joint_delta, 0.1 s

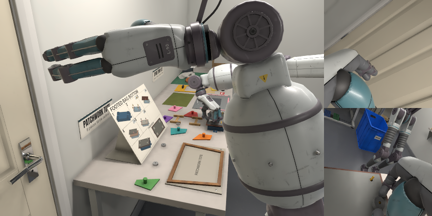R joints 94 52 -85 50 108 -106 -148, 687 -565 47, 2 2 -100, -83 56 0, 15, tips 24 33 133, 26 83 135, 9 54 93. L joints 69 23 2 114 11 -81 107, 839 366 587, 89 -45 -9, -43 -88 19, 119, tips 21 14 152, 30 -130 154, 6 -130 154. Torso joints 484. Base. Camera 608 736 636, 26 -89 -36, -96 -28 -1

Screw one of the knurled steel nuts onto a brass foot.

R517486466519433468387500t500500500i500500500m500500499 L500500500501500500500500t500500500i500500500m500500500 B500500500
